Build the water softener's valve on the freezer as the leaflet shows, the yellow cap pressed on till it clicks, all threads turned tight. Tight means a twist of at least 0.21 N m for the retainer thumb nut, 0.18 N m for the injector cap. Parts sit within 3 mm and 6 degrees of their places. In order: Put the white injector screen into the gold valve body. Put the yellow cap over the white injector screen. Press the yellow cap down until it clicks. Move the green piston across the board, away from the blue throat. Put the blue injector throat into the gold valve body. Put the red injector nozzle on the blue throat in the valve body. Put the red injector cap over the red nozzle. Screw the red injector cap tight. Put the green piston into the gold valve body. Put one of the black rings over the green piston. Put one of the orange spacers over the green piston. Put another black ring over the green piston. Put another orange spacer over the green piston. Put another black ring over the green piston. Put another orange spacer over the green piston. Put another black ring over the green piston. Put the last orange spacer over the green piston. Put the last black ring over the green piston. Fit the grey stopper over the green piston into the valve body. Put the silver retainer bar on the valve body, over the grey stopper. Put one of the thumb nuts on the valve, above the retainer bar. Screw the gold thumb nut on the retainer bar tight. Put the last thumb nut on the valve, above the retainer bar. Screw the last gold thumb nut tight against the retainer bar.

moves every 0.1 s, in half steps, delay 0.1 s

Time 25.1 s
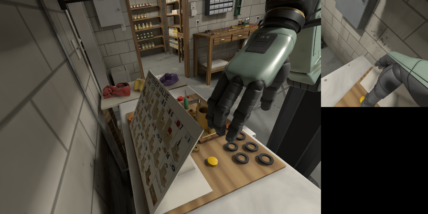C533 R537548307500600500416500446115t519487648i527625649m505626650r484626645e611553357

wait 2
Ri501500500m501500500r500488501
Ri502500500m502500500r500451492
Ri503500500m502500500r502430465
Rm502500500r503440438
Rr504472444
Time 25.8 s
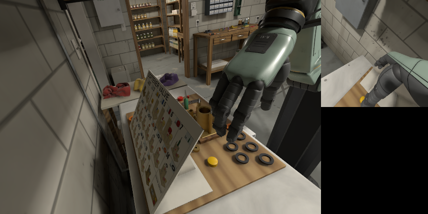C533 R537548307500600500416500446115t519487648i529625649m507626650r483577636e611553357

Rr501494469
hold
Ri500499500
R507500496500496500500t500504501i500494501m500496500
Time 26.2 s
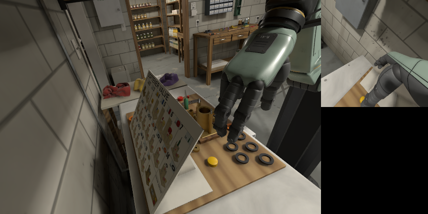C533 R537548307500600500416500446115t519487647i530625649m508626650r487548581e611553357

R518500490500488500500t500507501i500491501m500493500
R519500487500486500500t500510501i500489500m500490500
R514500491500490500500t500510500i500489500m500489500
R514502491500492500500t500510500i500490500m500489500
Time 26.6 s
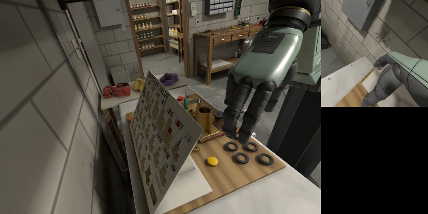C533 R539548305500600500420500440104t520494649i530615650m508619650r486548580e612553357

R516502490500490500500t500510500i500490500m500489500
R516500490500488500500t500511500i500489500m500489500
R516500490500490500500t500511500i501489500m500489500
R514502491499492498500t500511500i501489500m500489500
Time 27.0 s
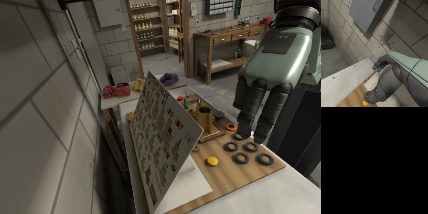C533 R543548303499600500425500434077t520507649i530602650m508605650r486548580e613554357

R510502492499492498500t500510500i500489500m500489500
R512500492500490500500t500510500i500489500m500489500
R516500490500488500500t500509500i500489500m500489500
R516502490500490500500t500509500i500494500m500489500
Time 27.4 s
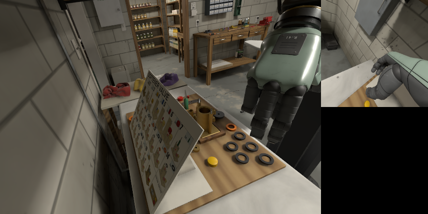C533 R546549301500600500429500429050t520520649i531588650m508591650r486548580e613554357

R514500491500492500500t500510500i500494500m500495500
R516500490500490500500t500510500i500496500m500495500
R519500487500486500500t500503499i500496499m500497499r500500499
R516500490500488500500t501515496i499490498m500489497r500500497
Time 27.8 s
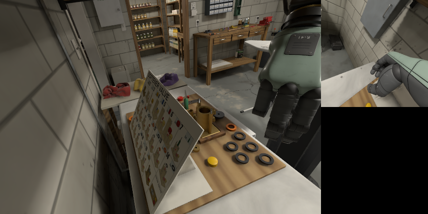C533 R549549299500600500435500424030t520531649i531579650m508581650r486548580e614554357

Rt500501500i500499500m500498500r500500499
Rt500507499i499498500m500498500
Rt501515496i499495498m500494498r500501497
Rt500497501i500503501m500502501r500500501
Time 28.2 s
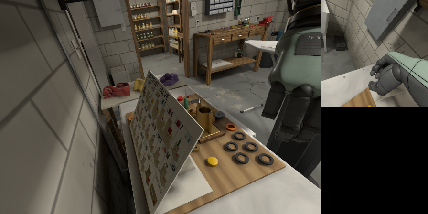C533 R551549298499600500439500420018t520538648i530575649m508576649r486548579e615554357

R500494500t499492502i501505501
R500480500e498482501
R500466500e500464500
R500458500e500458500
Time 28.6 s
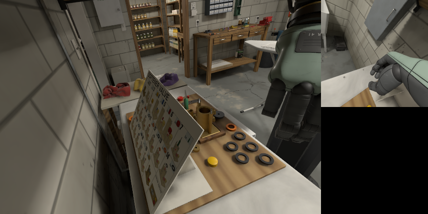C533 R551547298500600500439500420022t519536648i531577650m508577650r486548579e614553357

R500460500e500460500
R500468500e503464503
R500484500e506480504
hold
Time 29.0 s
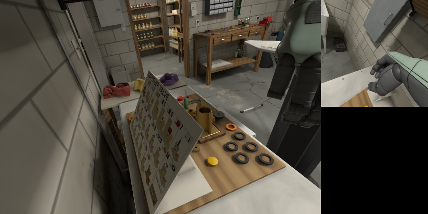C533 R551538298500600500439500420024t519535649i531578650m508577650r486548580e614544357

hold
hold
hold
hold
B498500496
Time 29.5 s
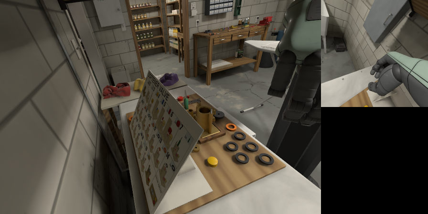C533 R551538298500600500439500421024t519535649i531578650m508577650r486548580e615543357

B494500488
B489500478
R501498504 B484500468
B479501459
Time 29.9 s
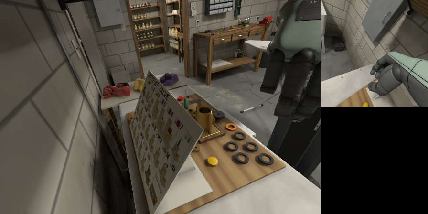C533 R550538303500600500437500423024t519535649i531578650m508578650r486548580e616543360

B476501452
B473501448
R501500502 B471502443
B469502439
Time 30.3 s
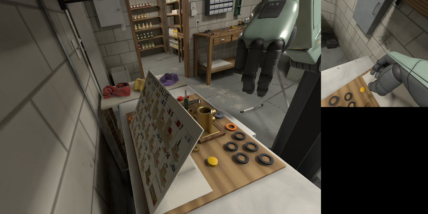C533 R548538325500600500426500432024t519535649i531578650m508578650r486548580e621543372

B468502439
B468502439
B469502440
B471502444
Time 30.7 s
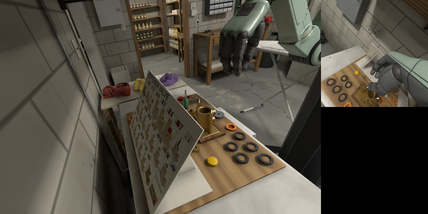C533 R551538355500600500415500448024t519535649i531578650m508578650r486548580e632543387

B474501449
B477501456
B480501462
R499500496 B485501470
